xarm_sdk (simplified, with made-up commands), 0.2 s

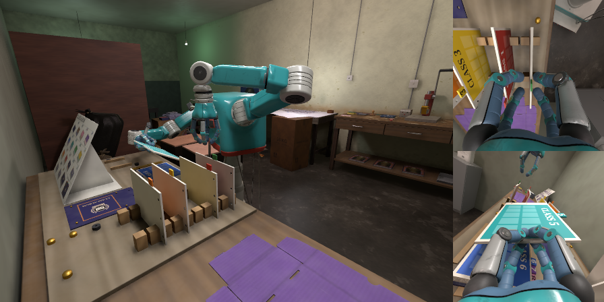R 456 144 141, -34 94 -1, 91 32 -26, 4, tips 0 -8 122, 8 0 123, 0 9 122, -9 0 123. L 275 453 224, 0 0 -100, -41 -91 0, 24, tips 0 19 123, 18 0 123, 0 -18 123, -19 0 123. Base. Camera 452 1148 410, -32 -90 -30, -94 34 -1
right.set_servo_cartesian([455.7, 144.2, 141.0, -91.5, -74.7, 21.0])
right.set_gripper_position(26)
right.move_thumb(0.0, -7.8, 121.9)
right.move_index(8.2, 0.0, 122.7)
right.move_middle(0.0, 9.4, 122.4)
right.move_ring(-9.0, 0.0, 122.7)
left.set_servo_cartesian([275.5, 452.8, 224.1, 179.8, -0.1, -24.2])
left.set_gripper_position(160)
left.move_thumb(0.0, 18.9, 122.9)
left.move_index(18.4, 0.0, 123.0)
left.move_middle(0.0, -18.2, 122.7)
left.move_ring(-19.1, 0.0, 122.8)
base.move(0.0, 0.0, 0.0)

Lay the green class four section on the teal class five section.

right.set_servo_cartesian([456.6, 135.3, 117.4, -94.1, -58.4, 22.9])
right.set_gripper_position(0)
right.move_thumb(0.0, 14.2, 105.9)
right.move_index(-24.8, 0.0, 92.7)
right.move_middle(0.0, -21.8, 94.1)
right.move_ring(24.0, 0.0, 94.6)
left.set_servo_cartesian([261.3, 471.4, 206.9, 179.9, -0.1, -24.2])
left.set_gripper_position(161)
left.move_index(19.2, 0.0, 122.7)
left.move_middle(0.0, -18.3, 122.6)
left.move_ring(-19.2, 0.0, 122.7)
